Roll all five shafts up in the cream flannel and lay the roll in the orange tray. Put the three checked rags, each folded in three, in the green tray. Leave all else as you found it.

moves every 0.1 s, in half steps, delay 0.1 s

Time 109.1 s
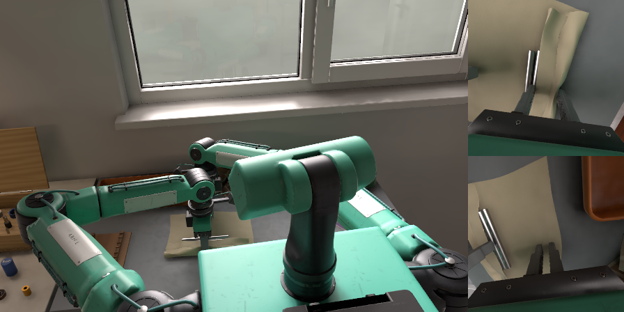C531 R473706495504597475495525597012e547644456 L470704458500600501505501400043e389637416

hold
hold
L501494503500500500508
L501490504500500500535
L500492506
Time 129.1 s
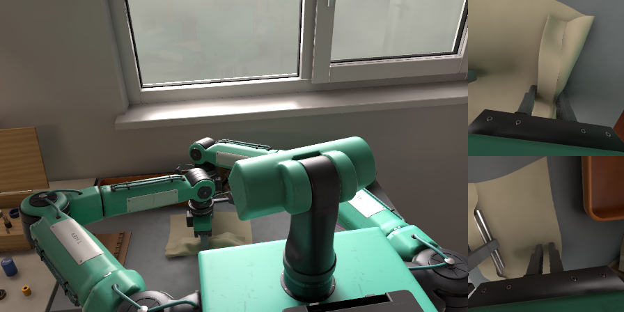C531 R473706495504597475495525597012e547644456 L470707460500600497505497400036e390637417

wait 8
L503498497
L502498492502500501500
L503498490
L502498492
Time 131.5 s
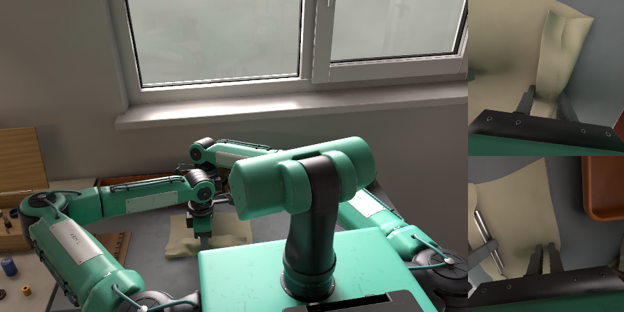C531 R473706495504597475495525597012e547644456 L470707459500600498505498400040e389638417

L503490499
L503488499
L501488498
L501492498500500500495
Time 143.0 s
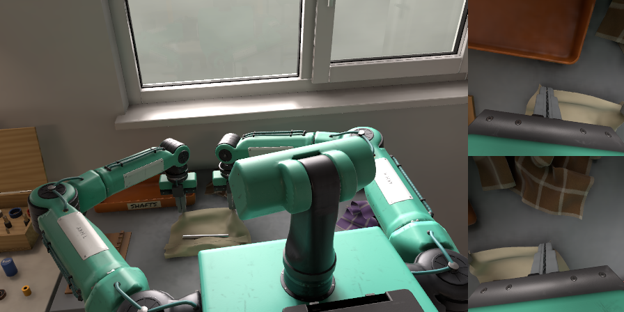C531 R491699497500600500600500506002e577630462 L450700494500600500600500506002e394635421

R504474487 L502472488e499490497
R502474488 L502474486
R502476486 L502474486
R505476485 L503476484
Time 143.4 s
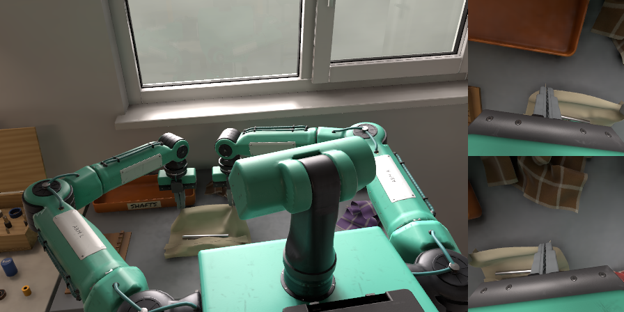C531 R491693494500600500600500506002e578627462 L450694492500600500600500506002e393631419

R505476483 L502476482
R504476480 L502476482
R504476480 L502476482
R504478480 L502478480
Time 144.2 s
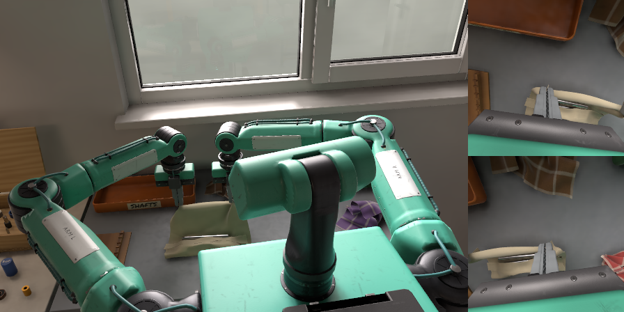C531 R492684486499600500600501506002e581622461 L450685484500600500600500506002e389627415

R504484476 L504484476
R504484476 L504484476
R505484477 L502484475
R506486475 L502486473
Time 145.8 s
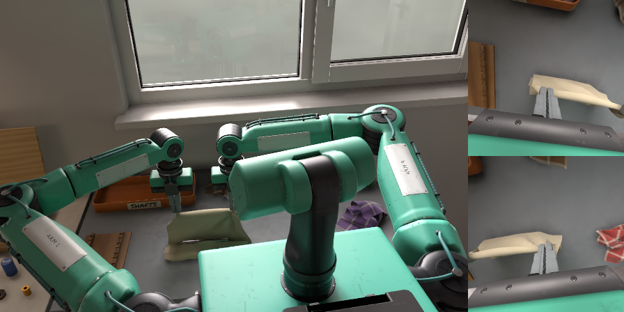C531 R492677469499600500600501506002e585614459 L451678467500600500600500506002e382624406

hold
hold
R502496492 L502496492
R502494486 L502492486502500501500
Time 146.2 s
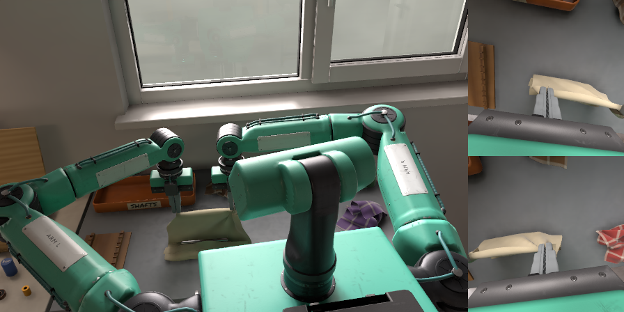C531 R492677469499600500600501505002e585614459 L451678467500600500600500506002e382624406

R504492480503500499500 L502490480504500501500
R506492475504500499500 L504490476504500501500
R504494474506500502500 L504490474504500501500
R504494474504500501500 L504490474504500501500
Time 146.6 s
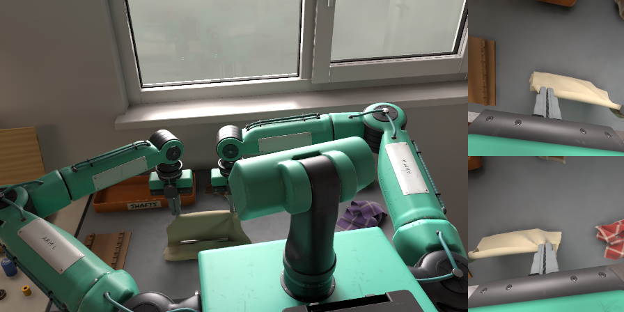C531 R493676465499600502600500506002e585613459 L451677463500600503600500506002e380624404

R504496474504500499500 L504492474504500501500
R504496474504500499500 L502496473506500502500
R505498472506500502500 L503498472506500502500
R505498472506500502500 L505498472506500502500
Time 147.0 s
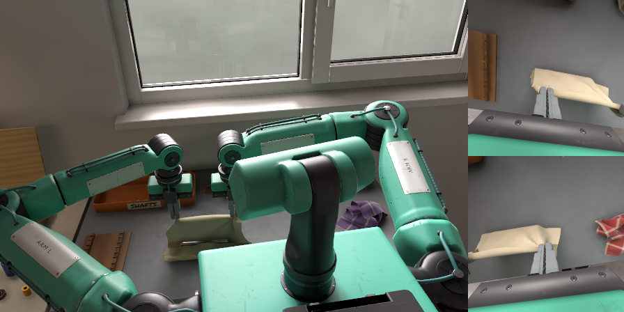C531 R493676460499600506600501506002e585611458 L452676457499600507600501506002e378624400

R504500474506500500500 L504500474506500502500e490496484
R504502474506500500500 L502502473506500502500
R504504474506500500500 L502504473506500502500
R506506475506500502500 L504504476506500500500
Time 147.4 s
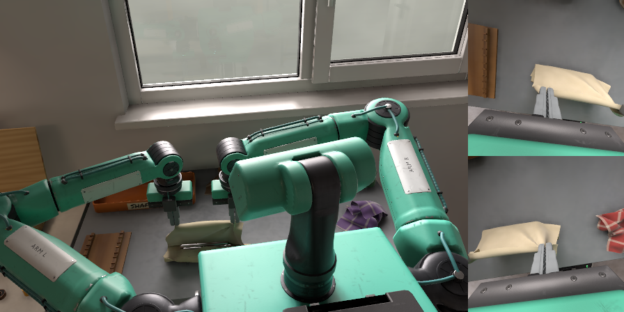C531 R493676454498599511600501506002e585609458 L452677451498599511600501506002e376623396

R506506475506500502500e495490496 L504506476508500501500
R504506474508500501500 L502506475508500502500
R504506476508500501500 L502506475506500502500
R505510477506500500500 L501508477506500502500
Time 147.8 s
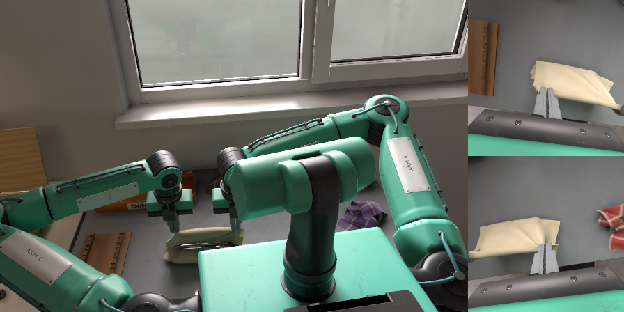C531 R493678449497599517600502506002e584607457 L452678446497599517600502506002e373624393

R505512478506500502500 L503512478506500502500
R505512478506500502500 L503514478506500502500
R505514478506500500500 L502514480506500502500
R505516478506500500500 L502516480506500502500
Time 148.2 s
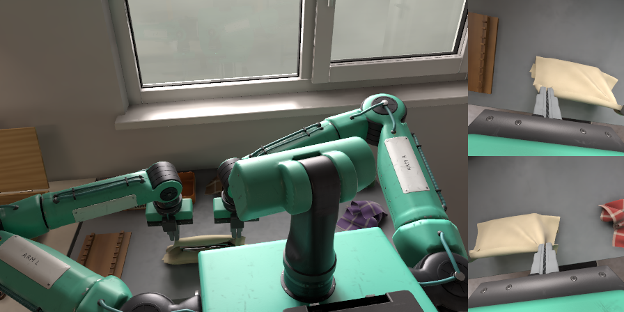C531 R494681444496598521600502506002e583606456 L453681442497598521600502506002e372626390

R505518478506500500500 L502518480506500502500
R504518480506500502500 L502520480506500502500
R504520482506500502500 L502520482506500502500
R505520483504500499500 L501520484506500502500
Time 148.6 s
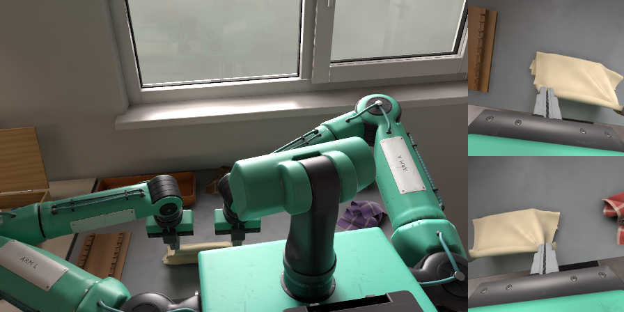C531 R494685440496597526600503506002e580606456 L453686438496597526600502506002e370628388

R505520485504500499500 L500520485506500502500
R505520485506500500500 L502520486506500502500
R504520487506500500500e484500499 L502520488506500502500e497506497
R504520489506500502500e484500499 L502520488506500502500e499506496
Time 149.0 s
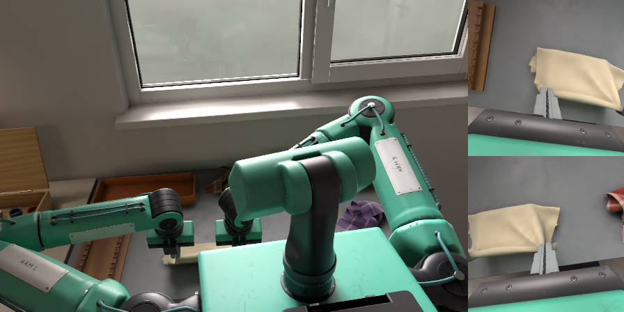C531 R494690437496595530600503506002e577607457 L453690435496595530600503506002e369630387

R504522489506502502500 L501516492
R504522489506500500500 L500514494504500501500
R504514493
R503502497500500500500 L501500498
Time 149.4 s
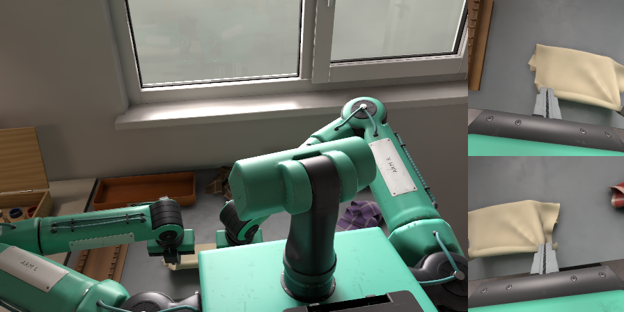C531 R494695435495594534600503507002e573607456 L453694434496594533600503506002e369632386

hold
hold
hold
hold
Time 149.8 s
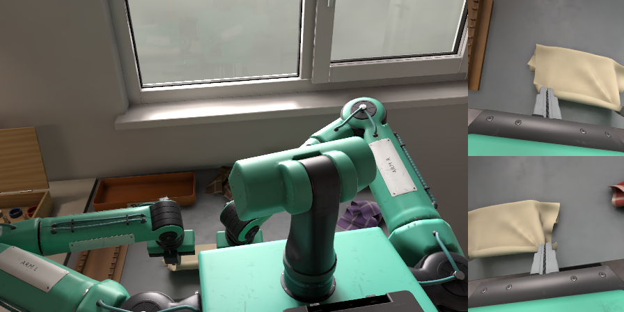C531 R494695435495594534600503506002e573608457 L453694433496594533600503506002e369632386

hold
hold
hold
hold
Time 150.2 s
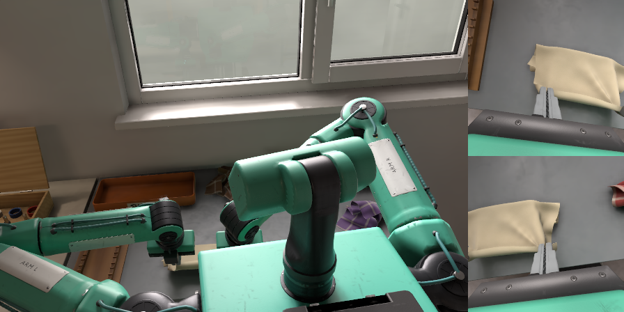C531 R494695435495594534600503506002e573608457 L453694433496594533600503506002e369632386

hold
hold
hold
hold
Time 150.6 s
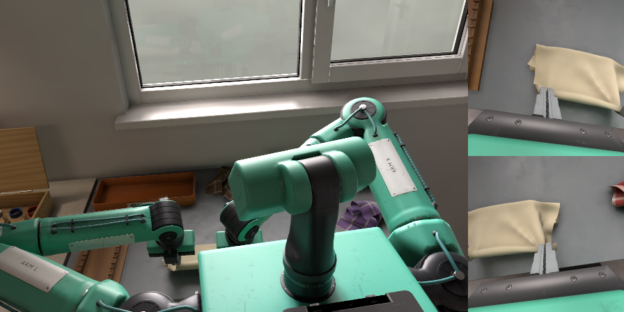C531 R494695435495594534600503506002e573608457 L453694433496594533600503506002e369632386

hold
hold
hold
hold
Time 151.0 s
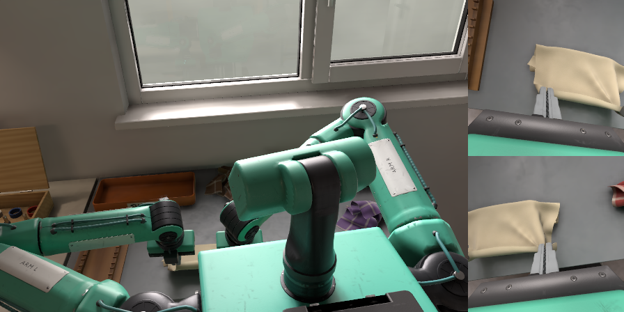C531 R494695435495594534600503506002e573608457 L453694433496594533600503506002e369632386

hold
hold
hold
hold
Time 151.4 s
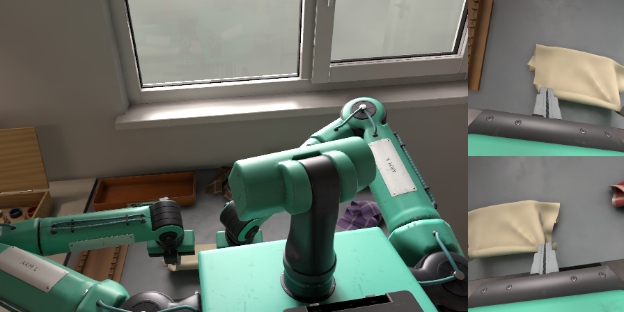C531 R494695435495594534600503506002e573608457 L453694433496594533600503506002e369632386

hold
hold
hold
hold
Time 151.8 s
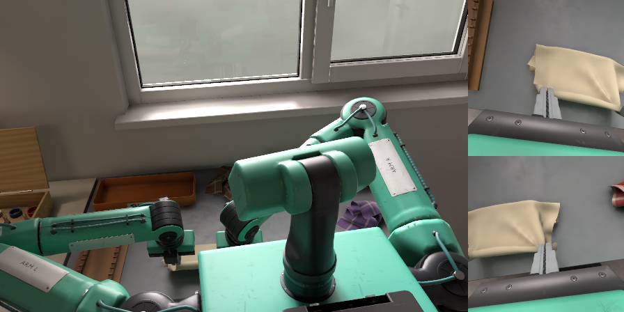C531 R494695435495594534600503506002e573608457 L453694433496594533600503506002e369632386

hold
hold
R503502499498500499500 L501502498497498501500
R503506499494500498500 L501508498494498500500
R503510499490500497500 L503514499490500499500
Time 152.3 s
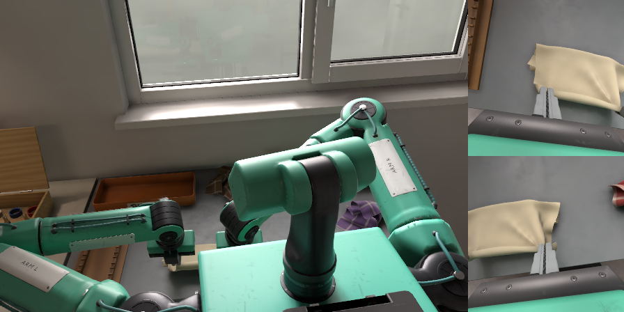C531 R494695435495594533600503506002e573608457 L453695433495595532600503506002e369632386

R503514499488502498500 L503518497488500498500
R503516499488502498500 L503520497489500501500
R503514499490500499500 L503518499491500501500
R503512499492500499500 L501516498492500499500
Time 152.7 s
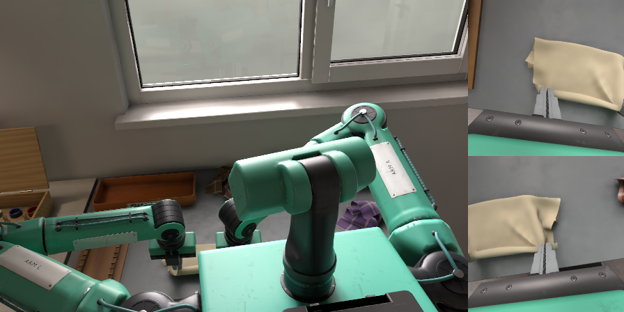C531 R494699435496597525600502506002e574612458 L454699433496597524600502506002e369634388

R503512499494500500500 L501514496492500498500
R503512499494500498500 L501514498494500500500
R503514499494500498500 L501514498496500501500
R503514499 L501512498496500501500
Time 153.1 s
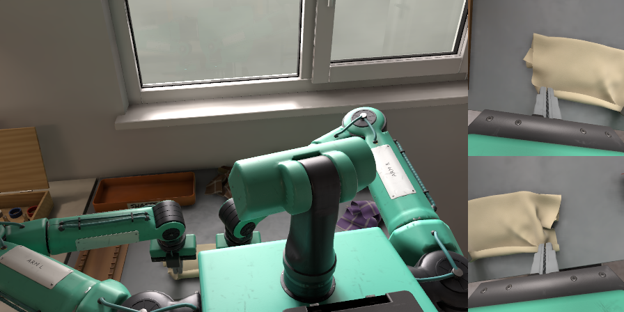C531 R494702435497598520600502506002e575615459 L454702433497598519600502506002e370635389

R503510499496500499500 L501510498496500499500
R503508499 L503508499
R503506499 L502504501
L500502500
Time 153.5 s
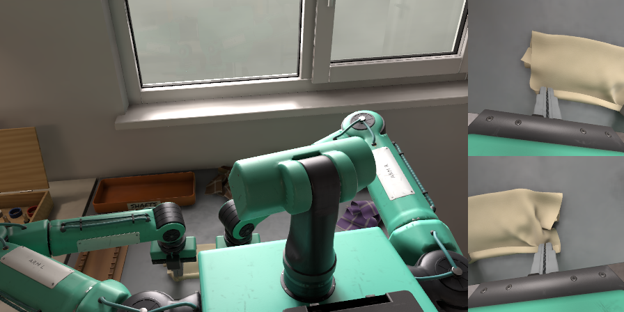C531 R494705435498598517600501506002e575618460 L454705433498599517600501505002e370636390

L501500498
hold
hold
R503498499500500500510 L501500498499500502510
R503496497500500500520 L501500498499500502520
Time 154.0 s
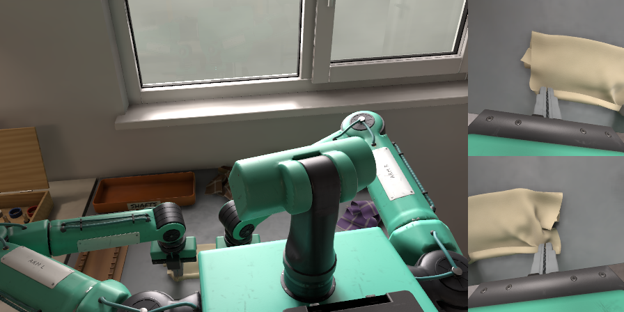C531 R494705435498598517600501506003e575618460 L454705433498599517600501505002e370636390

L501498498
R503496499
R503496499
hold
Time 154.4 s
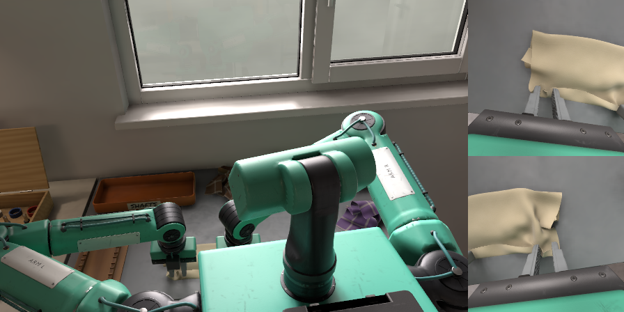C531 R494704435498598517600501506022e575618460 L453705433497599517600502505022e370636390

hold
hold
hold
R503492499496500501503 L500492500498500499503
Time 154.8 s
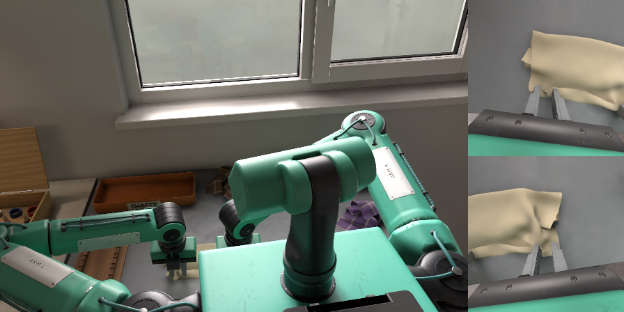C531 R494704435498598517600501506022e575618460 L453705433497599517600502505022e370636390

R504486499494500500506 L498484499494500498506
R506480502492500499500 L498476499492500499500e502484501
R507474504490500499504 L497472501492500499504e502480501
R509474505490500499500 L495472503492500499500
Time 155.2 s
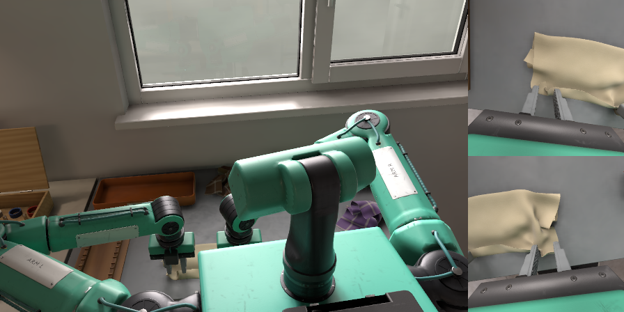C531 R495701435498599512600501506032e578618460 L453701433498599512600501505032e370635390

R509478505492498498504 L494476504492500499504
R510480509494494498500 L491478508494506500500
R510480514496490499504e520492498 L490480512494510498504
R513482517496484499500 L489480513496516501500
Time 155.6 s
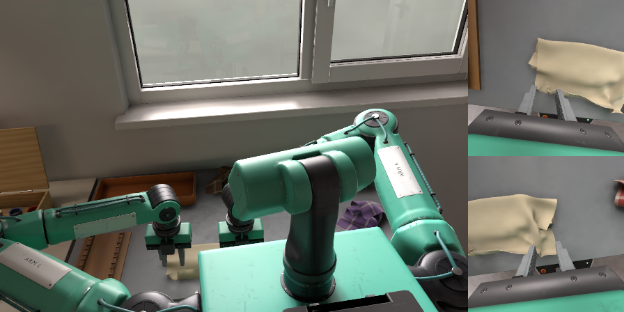C531 R497696438499600506600500509040e582617460 L451696435499600507600501502040e370632389

R513482517496480499504 L487480515496522501504
R515484518496476499500 L486482517496526501500
R514484521496472499504 L486482519496528501504
R514484521496468499500 L486484519497532501500
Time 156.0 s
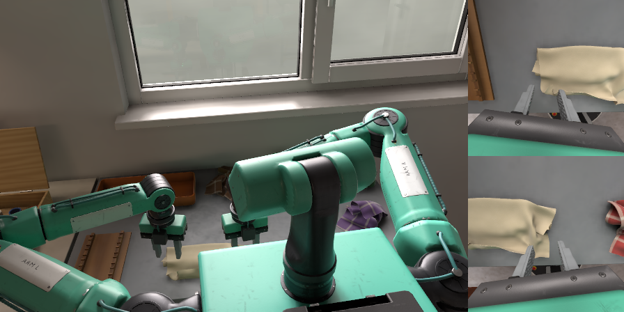C531 R500693442499600503597500525048e587616460 L447693439500600503599501485048e370631388

R514484521498466499504 L485484520497534501504
R512486521498464499500 L486486519497534501500e501494503
R513488519498464499504 L488486517497536501504e503494505
R512490516498464499500 L489488515497536501500e503496505
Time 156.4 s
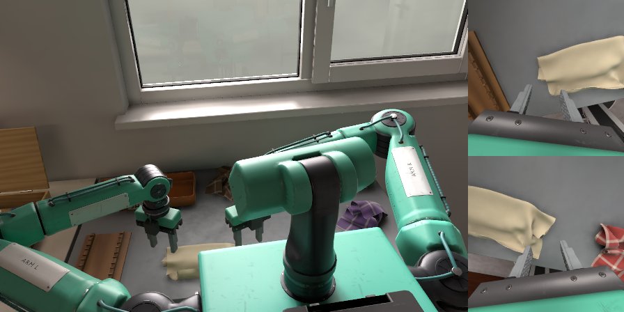C531 R502690447500600501587500549056e592618460 L444690443500600501592501461056e370630388

R510492516498464499504 L489492513497536501504e503498505
R506494513500468500500 L492494512500534500500
R506496508500470500503 L495494509500532500504
R504496506500470500500e502502501 L496496505500528500500
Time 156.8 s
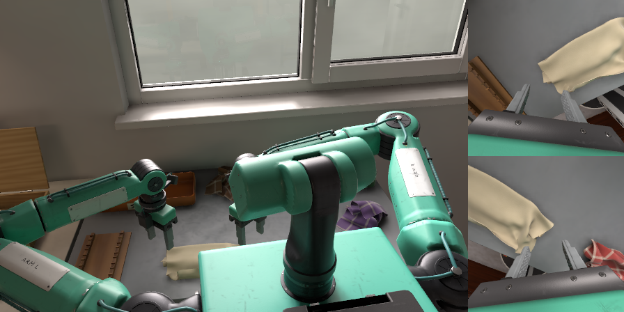C531 R504689450500600500571500570063e595619460 L442689447500600500578500437064e370630388

R503498505500472500504 L499498504500528500503
R501498504499472502500 L499498502500528500500
R501498503499472502504 L499498502499526502504
R501498503502474501500 L499498504501526503500
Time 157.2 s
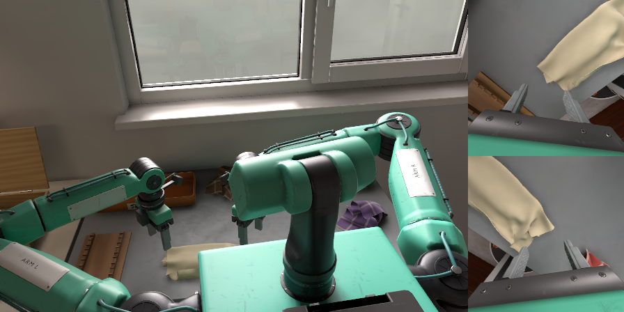C531 R504688451500600499554501584071e595620460 L441688448501600500563499422071e370630388

R501498503502474501503 L501498503502528501503
R501498503500472500500 L499498502500528500500
R501500503500472500503 L499496502500526500503
R502500501500472500500e500502500 L501496503500526500500
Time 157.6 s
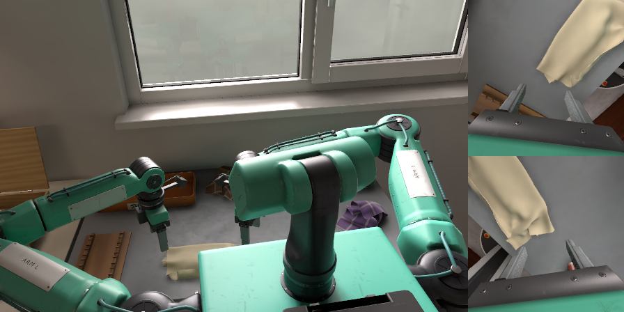C531 R504688452500600500535500593077e596621460 L440688449500600500545500411077e370631388

R502498501500472500503 L500498500500528500504e500496500
R502498501500474500500 L500498500500528500500
R502498501500472500504 L500498500500528500503
R502500501500472500500 L502500501499528502500
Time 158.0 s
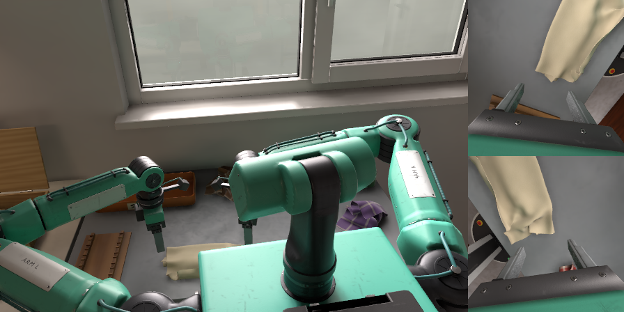C531 R504688453500600499515501599084e595622460 L440688449501600500525500403084e370630388

R502498501499474502500 L502498501502526501500
R503498499501478503500 L503496499502520501500
R503498499502484501500 L501496498500514500500
R501498498 L503498499500508500500
